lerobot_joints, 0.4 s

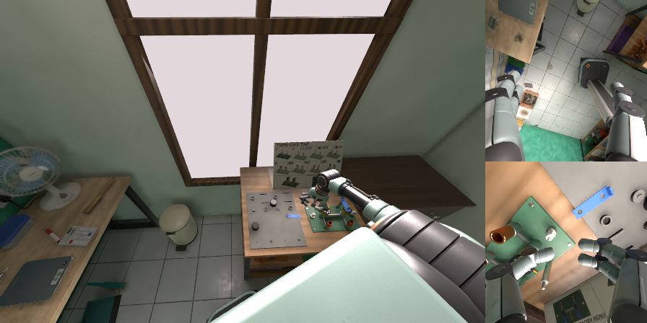R joints -13 51 83 53 -71 -35, 346 -537 93, 1 1 -100, 87 49 1, 31, tips 0 -25 130, 12 23 131, -12 23 131. L joints 25 82 114 -87 115 -63, 389 452 521, 1 -1 -100, 0 -100 1, 126, tips 0 75 145, 12 -74 147, -12 -74 147. Torso joints 899. Base. Head -26 46. Camera 125 -35 862, 63 -30 -72, -43 -90 0
{"right_j1.pos": -13.5, "right_j2.pos": 50.6, "right_j3.pos": 82.7, "right_j4.pos": 53.0, "right_j5.pos": -71.4, "right_j6.pos": -35.4, "right_grip.pos": 25, "right_thumb_x.pos": 0.0, "right_thumb_y.pos": -24.5, "right_thumb_z.pos": 129.8, "right_index_x.pos": 11.5, "right_index_y.pos": 23.4, "right_index_z.pos": 130.7, "right_middle_x.pos": -11.5, "right_middle_y.pos": 23.5, "right_middle_z.pos": 130.6, "left_j1.pos": 24.5, "left_j2.pos": 81.6, "left_j3.pos": 114.2, "left_j4.pos": -86.9, "left_j5.pos": 114.7, "left_j6.pos": -63.3, "left_grip.pos": 100, "left_thumb_x.pos": 0.0, "left_thumb_y.pos": 75.1, "left_thumb_z.pos": 145.4, "left_index_x.pos": 11.5, "left_index_y.pos": -74.1, "left_index_z.pos": 146.5, "left_middle_x.pos": -11.5, "left_middle_y.pos": -74.1, "left_middle_z.pos": 146.5, "t1.pos": 898.8, "forward.pos": 0.0, "left.pos": 0.0, "turn_left.pos": 0.0, "pan.pos": -25.7, "tilt.pos": 45.9}

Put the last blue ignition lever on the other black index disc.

{"right_j1.pos": -11.8, "right_j2.pos": 46.5, "right_j3.pos": 82.3, "right_j4.pos": 48.8, "right_j5.pos": -72.6, "right_j6.pos": -75.8, "right_grip.pos": 25, "right_thumb_x.pos": 0.0, "right_thumb_y.pos": -24.4, "right_thumb_z.pos": 129.8, "right_index_x.pos": 11.5, "right_index_y.pos": 23.5, "right_index_z.pos": 130.6, "right_middle_x.pos": -11.5, "right_middle_y.pos": 23.2, "right_middle_z.pos": 130.5, "left_j1.pos": 24.5, "left_j2.pos": 81.8, "left_j3.pos": 114.2, "left_j4.pos": -86.8, "left_j5.pos": 114.6, "left_j6.pos": -63.3, "left_grip.pos": 100, "left_thumb_x.pos": 0.0, "left_thumb_y.pos": 75.2, "left_thumb_z.pos": 145.4, "left_index_x.pos": 11.5, "left_index_y.pos": -74.1, "left_index_z.pos": 146.5, "left_middle_x.pos": -11.5, "left_middle_y.pos": -74.1, "left_middle_z.pos": 146.5, "t1.pos": 898.8, "forward.pos": 0.0, "left.pos": 0.2, "turn_left.pos": 0.0, "pan.pos": -25.7, "tilt.pos": 45.9}
